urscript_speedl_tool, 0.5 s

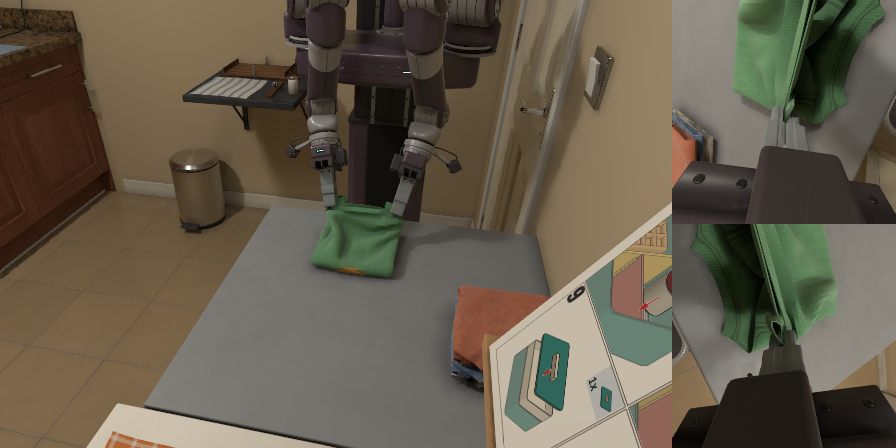R -9 548 944, 10 80 -59, -25 -55 -80, 3. L 138 548 910, -32 81 -49, 12 55 82, 4. Base. Camera 1424, 0 54 84, 100 -1 0

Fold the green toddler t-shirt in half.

speedl(in_tool([-0.010, -0.042, 0.025, -0.13, 0.06, 0.01]), a=5) # right
rq_move(255) # right
speedl(in_tool([-0.009, 0.041, 0.025, 0.14, 0.06, -0.01]), a=5) # left
rq_move(253) # left
set_base([0.000, 0.000, 0.000])
